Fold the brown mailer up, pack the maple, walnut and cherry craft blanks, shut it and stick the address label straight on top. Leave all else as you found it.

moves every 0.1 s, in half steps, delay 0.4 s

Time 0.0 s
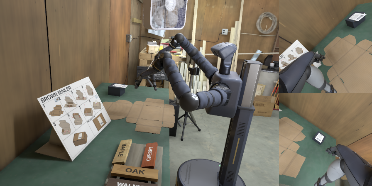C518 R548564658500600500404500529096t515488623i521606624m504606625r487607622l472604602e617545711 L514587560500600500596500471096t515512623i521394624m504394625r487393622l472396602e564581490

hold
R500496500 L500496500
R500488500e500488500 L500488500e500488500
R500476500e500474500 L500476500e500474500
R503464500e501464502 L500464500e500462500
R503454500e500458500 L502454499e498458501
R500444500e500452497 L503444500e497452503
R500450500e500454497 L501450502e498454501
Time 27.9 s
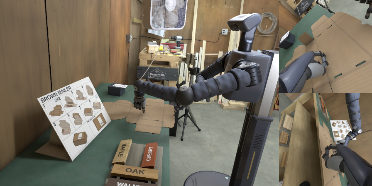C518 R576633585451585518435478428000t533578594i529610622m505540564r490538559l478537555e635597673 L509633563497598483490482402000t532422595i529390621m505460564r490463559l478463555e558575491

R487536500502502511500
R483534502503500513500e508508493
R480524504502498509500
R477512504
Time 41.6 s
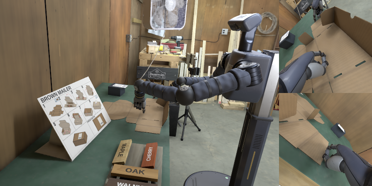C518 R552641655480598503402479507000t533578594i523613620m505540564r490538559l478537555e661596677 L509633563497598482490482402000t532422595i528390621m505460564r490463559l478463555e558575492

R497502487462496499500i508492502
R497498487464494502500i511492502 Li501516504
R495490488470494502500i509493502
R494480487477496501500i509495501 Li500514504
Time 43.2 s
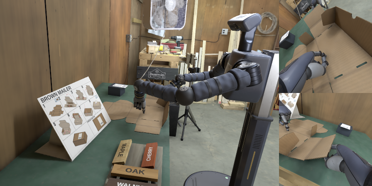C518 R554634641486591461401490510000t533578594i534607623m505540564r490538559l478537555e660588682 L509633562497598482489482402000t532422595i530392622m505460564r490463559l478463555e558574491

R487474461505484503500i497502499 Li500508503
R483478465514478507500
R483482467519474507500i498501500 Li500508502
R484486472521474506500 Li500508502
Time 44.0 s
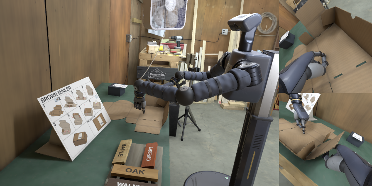C518 R552625627491595470402487488000t533578594i528610621m505540564r490538559l478537555e651590681 L509633562497598482489482402000t532422595i529391622m505460564r490463559l478463555e558574491

R492502497i502500500
hold
Ri503500500 Li500507502
hold
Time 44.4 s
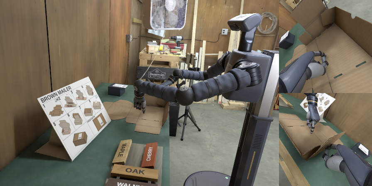C518 R550623623493598480405488471000t533578594i527610621m505540564r490538559l478537555e644591680 L509633562497598482489482402000t532422595i529391622m505460564r490463559l478463555e558574491

hold
R496504501
R498502510500498500500
R503494540498494501500i502501499
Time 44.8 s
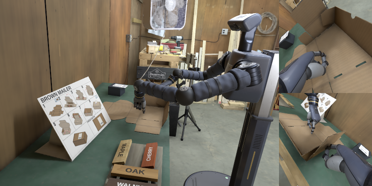C518 R549623623493598480405488471000t533578594i528610622m505540564r490538559l478537555e644591680 L509633562497598482489482402000t532422595i529391621m505460564r490463559l478463555e558575491

R508484570498492501500 Li499507503
R509468587498490501500 Li499507503
R505452585500486503500
R499438567501484502500i499500500
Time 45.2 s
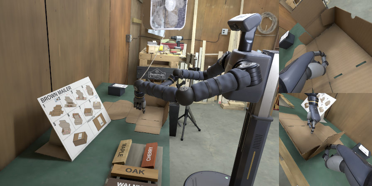C518 R550623627493598480406487469000t533578594i529609622m505540564r490538559l478537555e646588682 L509633562497598482489482402000t532422595i529390621m505460564r490463559l478463555e558575491

R494432542506486500500i499499501 L502538493
R487426516510486499500 L501524492i500506502
R481428490510484497500 L502508490
R473446460512488495500 L501484489484496503500
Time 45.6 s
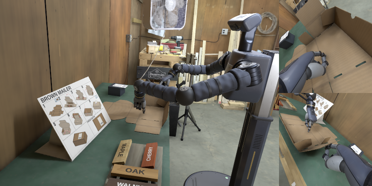C518 R553612643493598479409485460000t533578594i530610621m505540564r490538559l478537555e652576688 L509633562497598482489482402000t532422595i529391622m505460564r490463559l478463555e558575491

R465468432513492491500 L501466483490488506500
R460482410515492490500 L500464476496478511500i500501500e501476455
R456488400515494490500 L502482469499470514500i500495498
R454492397515494490500 L501498467502466514500i500494498
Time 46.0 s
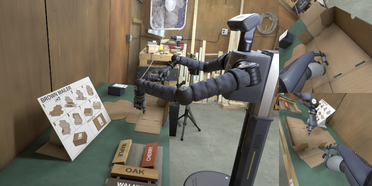C518 R549598642496599486414490450000t533578594i529609622m505540564r490538559l478537555e643574688 L509631561498597477490477403000t532422595i528394623m505460564r490463559l478463555e557573490

R454496400515494490500 L501506470503466513500
R456500400515494490500 L502508472503466513500
R460508405515496490500 L504510470505466515500
R466530421512496492500 L502508469503466516500
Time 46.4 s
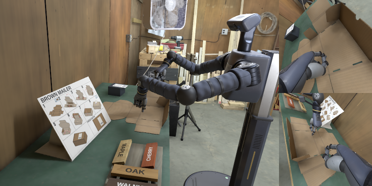C518 R540595622505600497416502446000t533578594i529609622m505540564r490538559l478537555e618578678 L509627555493597476512477404000t532422595i529392622m505460564r490463559l478463555e559571479

R475558440509496495500 L502508469502466514500
R485584468 L502508472503466513500
R494600487502500499500 L502508472505466515500
R499606498 L502508472505466515500
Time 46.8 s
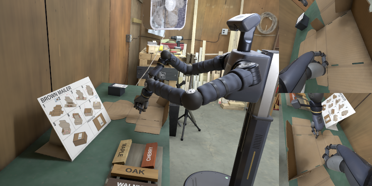C518 R532597603513599508419515443000t533578594i529609622m505540564r490538559l478537555e599578663 L509628548489597476539482410000t532422595i529390622m505460564r490463559l478463555e563572469

R500598500 L501508470505466515500
R500582500 L500510469502466514500
R502562499 L501510470502466514500
R501546502e511512501 L502508472503466513500
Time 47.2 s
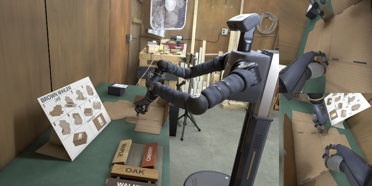C518 R530617598515598510420518443000t533578594i529609622m505540564r490538559l478537555e600586658 L509630542485596476562490422000t532422595i529390622m505460564r490463559l478463555e567575463

R501534502 L504508470505466515500
R504528505 L502508469505466515500
R510530505 L501508470502466514500
R510538505 L499510472502466514500e508514501
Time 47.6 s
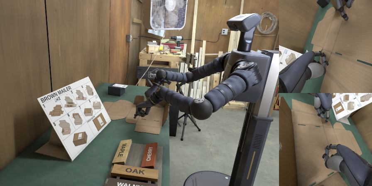C518 R530632598515598510420518443000t533578594i529609622m505540564r490538559l478537555e603591657 L509632535482595474580499440000t532422595i529390622m505460564r490463559l478463555e571578460

R509544508i500499500 L498512476502470511500
R513542510 L495510485502484506500
R512540508i499496502
Ri500496502 L493504498
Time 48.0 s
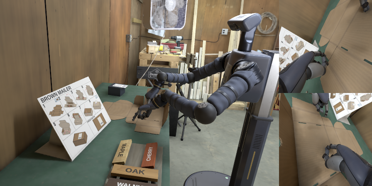C518 R530634599511599507419513443000t533578594i529612621m505540564r490538559l478537555e606592658 L510633529478593472592511463000t532422595i529390622m505460564r490463559l478463555e574582459

R505534503i500494503 L494504500499500498500
Ri499493503
Ri499491504
Ri499490504
